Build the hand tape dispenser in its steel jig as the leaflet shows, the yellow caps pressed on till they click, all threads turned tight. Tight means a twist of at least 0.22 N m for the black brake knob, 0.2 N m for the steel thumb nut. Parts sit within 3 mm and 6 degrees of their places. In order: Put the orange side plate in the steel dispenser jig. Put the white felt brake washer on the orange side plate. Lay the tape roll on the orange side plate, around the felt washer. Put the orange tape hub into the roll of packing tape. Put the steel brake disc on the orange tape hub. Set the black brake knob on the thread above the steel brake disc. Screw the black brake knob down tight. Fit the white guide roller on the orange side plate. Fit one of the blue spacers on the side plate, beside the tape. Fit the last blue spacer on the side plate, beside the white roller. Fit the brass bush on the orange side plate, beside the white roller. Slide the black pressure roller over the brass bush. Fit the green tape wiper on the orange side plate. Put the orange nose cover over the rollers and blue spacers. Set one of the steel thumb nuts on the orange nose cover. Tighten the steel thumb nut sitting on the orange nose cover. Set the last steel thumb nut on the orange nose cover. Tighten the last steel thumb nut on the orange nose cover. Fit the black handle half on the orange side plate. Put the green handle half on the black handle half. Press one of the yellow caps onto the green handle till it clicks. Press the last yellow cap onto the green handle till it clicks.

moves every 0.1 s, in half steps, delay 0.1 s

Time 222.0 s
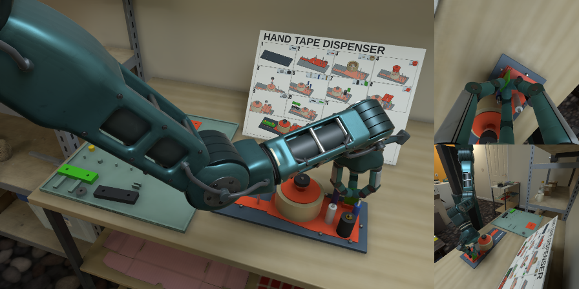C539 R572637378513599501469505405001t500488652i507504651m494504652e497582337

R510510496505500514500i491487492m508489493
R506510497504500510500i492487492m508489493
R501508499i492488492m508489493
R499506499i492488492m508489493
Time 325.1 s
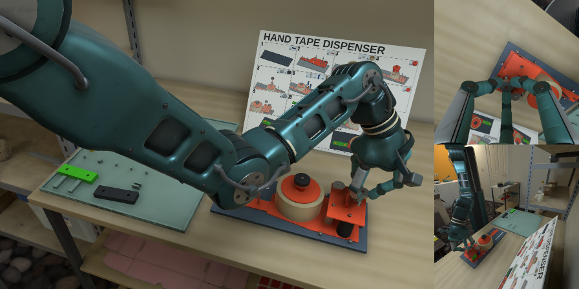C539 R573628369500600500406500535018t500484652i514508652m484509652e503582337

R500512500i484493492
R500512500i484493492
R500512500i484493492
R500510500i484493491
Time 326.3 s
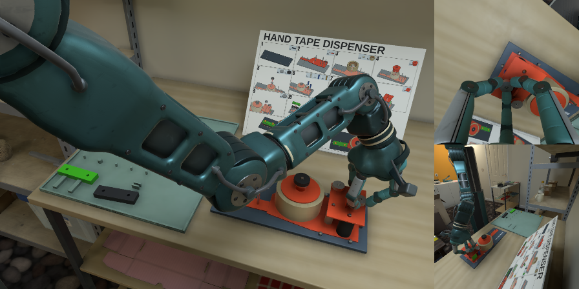C539 R573633369500600500406500535018t500483652i514508652m484509652e503583337

R501500502500500500500i484494492
Ri484494492
Ri484494492
Ri484494492
Ri484494492
Ri484494492
Ri484494492
Ri484494492
Ri484494492
Rt500508496i489496495m511494494
Rt500502499i497499499m503498499
Rt500499500i501500500m499500500
Rt500499500i501501500m499501500
Rt500498500i501501500m498501500
Rt500498500i502501500m498501500
R500500500t500497500m498501500
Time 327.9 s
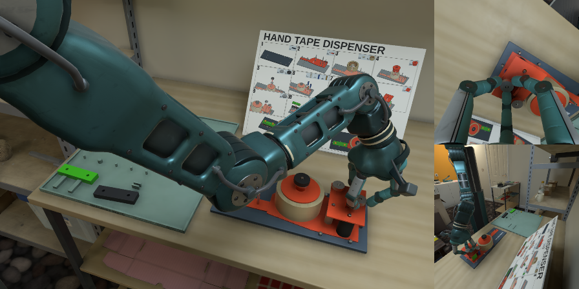C539 R573633369500600500406500535023t500481652i517510653m482510652e503583337

Ri502501500m499500500
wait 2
R499498498t500499500
R499492498
R500486500
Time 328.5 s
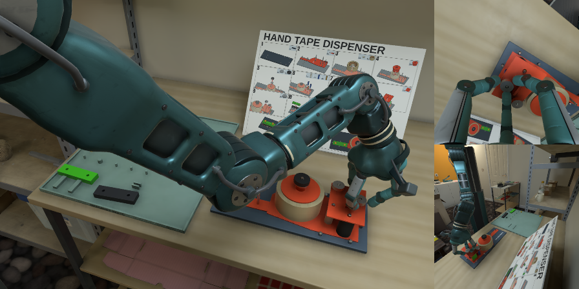C539 R573633369500600500406500535027t500478652i519511653m481511652e503583337

R500482500i501500500
R500484500
Rm499500500
R500496500
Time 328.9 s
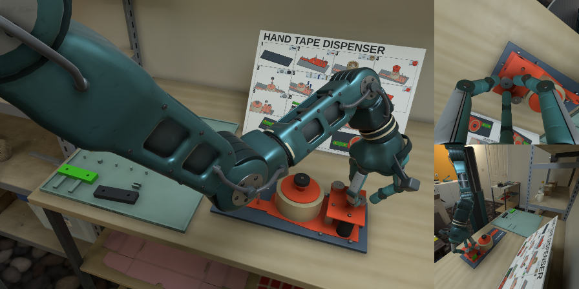C539 R573630369500600500406500535028t500478652i519511653m481511652e503583337

hold
hold
Rt500504500i496498500m503498500
Rt500505500i495497500m504498500
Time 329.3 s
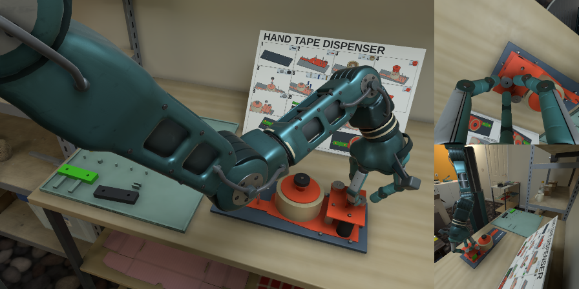C539 R573630369500600500406500535028t500478652i520511653m480511652e503583337

Rt500505500
Rt500504500i496498499m504498500
Rt500501500m502499500
Rt500508496i489494494m510494495
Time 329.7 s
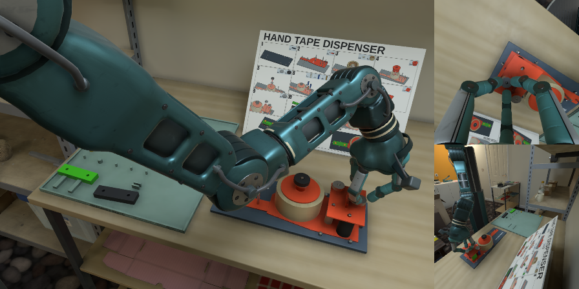C539 R573630369500600500406500535017t500484652i515508652m484509652e503583337

Rt500501500i499499500m502499500
Rt500505498i494497497m506497497
R500500500500490500500t500508496i490494494m510494494
R500500500500460500500t500498501i503502502m498501502
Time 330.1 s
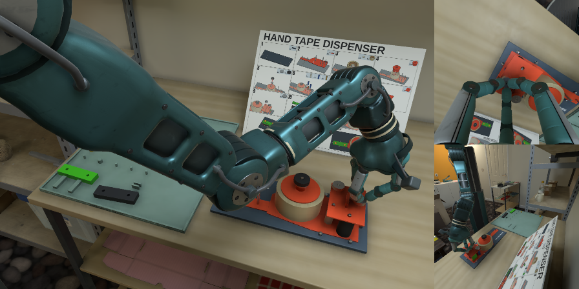C539 R573629369500600500406500534006t500488651i509505650m490506650e503583337

R498500501500432500500
R499500498500420500500
R501502497500430500500
R502512499500460500500
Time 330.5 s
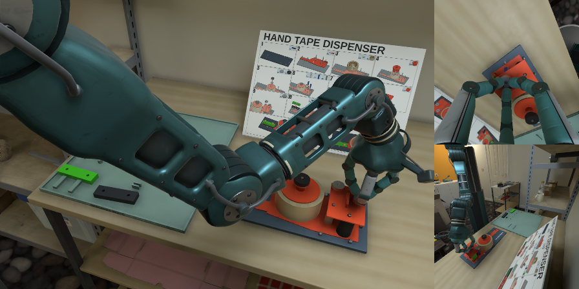C539 R572630369500600500401500487012t500485652i512507652m488507652e501586333

R500518500500500500500
R498514501501556502500
R500512500501602502500m498501501
R502512499498620501500
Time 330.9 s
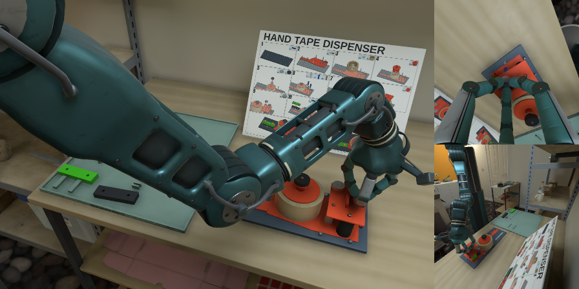C539 R572631369499600501400499502011t500485652i513507652m489506651e501586333

R502510499497624499500m496502502
R502510499497624499500m496503503
R504510498496624502500m495503503
R503510496496618502500t500499501m494503504
